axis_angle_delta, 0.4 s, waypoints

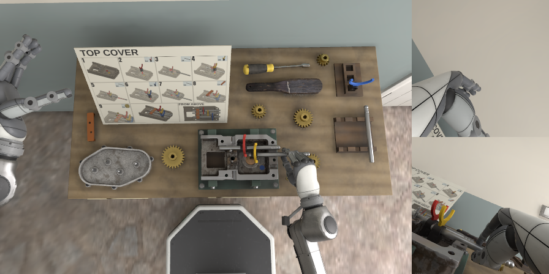R 438 -186 66, 68 28 -68, 70 -1 71, 5, tips 16 35 135, 17 64 136, 7 49 68, -12 46 60. L 548 349 510, 60 -80 9, -80 -60 3, 104, tips 9 10 133, 25 -112 135, 7 -113 135, -11 -113 131. Base. Camera 318 53 1051, 18 1 -98, -1 -100 -1

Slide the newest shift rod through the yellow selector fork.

right position: 0.0 -0.5 0.0; gripper: 1.2; thumb: -0.1 -0.5 0.0; index: -0.1 0.6 -0.1; middle: 0.0 -0.2 0.9; ring: 0.1 -0.3 1.0
left position: 0.0 0.0 0.0; rotation: 0.70 -0.71 -0.04 0.1
base: 0.0 0.0 0.0
